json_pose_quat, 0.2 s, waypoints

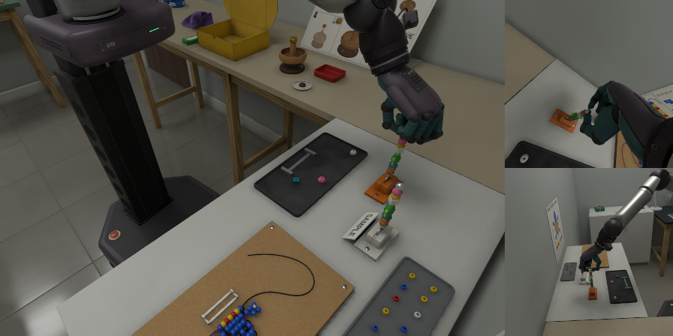R 776 146 136, 0 0 -100, 99 -15 0, 4, tips 19 33 106, 18 59 107, 6 44 70, -10 41 62, -21 40 56. Camera 842 -355 477, -48 55 -68, 78 63 -4
{"arm": {"position": [0.776, 0.146, 0.136], "rotation": [0.002, -0.757, -0.654, -0.001], "gripper": 0.004, "thumb": [0.019, 0.033, 0.106], "index": [0.018, 0.059, 0.107], "middle": [0.006, 0.044, 0.070], "ring": [-0.010, 0.041, 0.062], "little": [-0.021, 0.040, 0.056]}}

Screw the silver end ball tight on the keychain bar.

{"arm": {"rotation": [0.002, -0.757, -0.654, 0.000], "gripper": 0.003, "thumb": [0.008, 0.034, 0.106], "index": [0.028, 0.058, 0.107]}}
